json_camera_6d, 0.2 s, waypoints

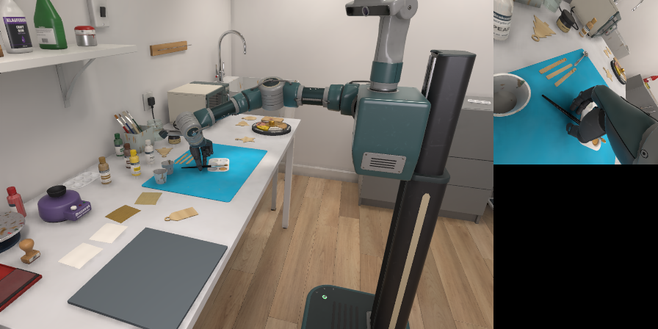R -178 2 1281, 14 91 40, 7 -41 91, 25, tips 15 27 124, 24 67 125, 6 67 125, -10 42 62, -22 40 56. Base. Camera 554, 1 -91 -41
{"arm": {"position": [-0.178, 0.002, 1.281], "rotation": [-0.989, 0.097, 0.115, 0.066, -0.406, 0.911], "gripper": 0.025, "thumb": [0.015, 0.027, 0.124], "index": [0.024, 0.067, 0.125], "middle": [0.006, 0.067, 0.125], "ring": [-0.010, 0.042, 0.062], "little": [-0.022, 0.040, 0.056]}, "base": [0.000, 0.000, 0.000]}

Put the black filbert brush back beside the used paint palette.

{"arm": {"position": [-0.179, 0.000, 1.281], "rotation": [-0.989, 0.098, 0.115, 0.066, -0.406, 0.911], "gripper": 0.025, "thumb": [0.015, 0.027, 0.124], "index": [0.024, 0.067, 0.125], "middle": [0.007, 0.067, 0.125], "ring": [-0.010, 0.041, 0.063], "little": [-0.022, 0.040, 0.058]}, "base": [0.000, 0.000, 0.000]}
